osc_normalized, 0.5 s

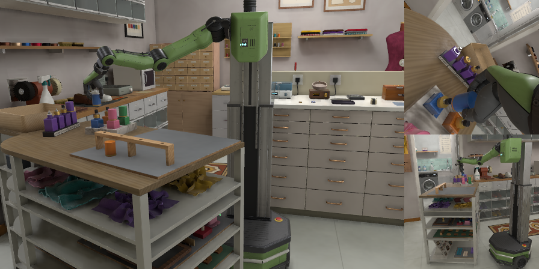R 386 -702 1059, -37 3 -93, -3 -100 -2, 33, tips 16 22 124, 24 71 126, 6 69 125, -10 43 55. Base. Camera 1892 133 1260, -95 -20 -24, -20 98 -2

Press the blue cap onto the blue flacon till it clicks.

[0.028, 0.000, -0.049, -0.009, -0.004, 0.059, 0.63, 0.000, 0.000, 0.000, 0.000, 0.000, 0.000, 0.000, 0.000, 0.000, 0.000, 0.000, 0.000, 0.000, 0.000, 0.000]
